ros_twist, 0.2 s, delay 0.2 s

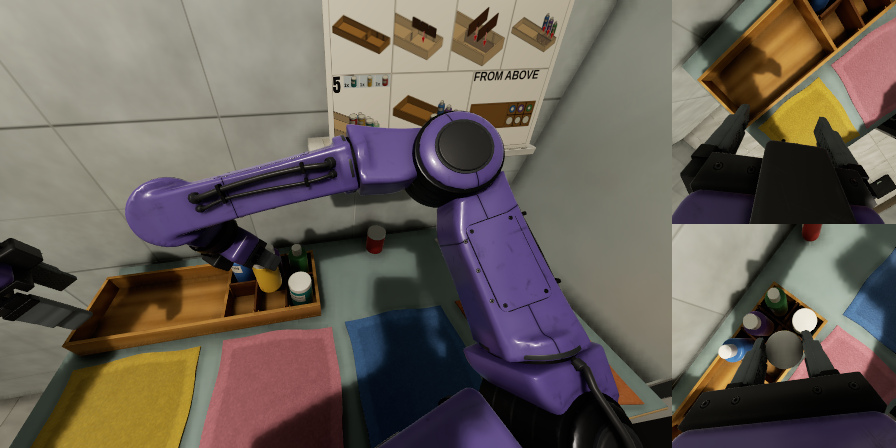R 464 -31 996, 25 -40 -88, -84 -54 1, 49. L 492 275 1013, 11 -24 -97, -90 -43 0, 94. Base. Head -25 42. Camera 126 -35 1357, 67 -31 -67, -42 -91 0

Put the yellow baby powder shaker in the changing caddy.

right_twist: {linear: {x: -0.001, y: -0.002, z: -0.039}, angular: {x: 0.00, y: 0.00, z: 0.00}}
right_gripper: {position: 0.043}
left_twist: {linear: {x: 0.000, y: 0.000, z: 0.000}, angular: {x: 0.00, y: 0.00, z: 0.00}}
left_gripper: {position: 0.094}
cmd_vel: {linear: {x: 0.000, y: 0.000}, angular: {z: 0.00}}
head: {pan: 0.00, tilt: 0.00}
